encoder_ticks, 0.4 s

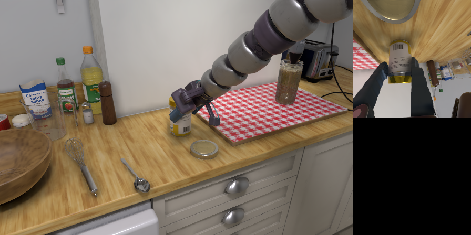R joints 30 17 -5 21 -14 0 22, 751 -345 81, 63 -33 -71, 47 88 0, 76. Torso joints 237. Camera 467 406 493, 31 -83 -46, -94 -34 -1
2384,2245,1992,2283,1893,2048,2302,76,237

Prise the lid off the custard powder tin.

2367,2246,2012,2282,1878,2052,2288,66,237
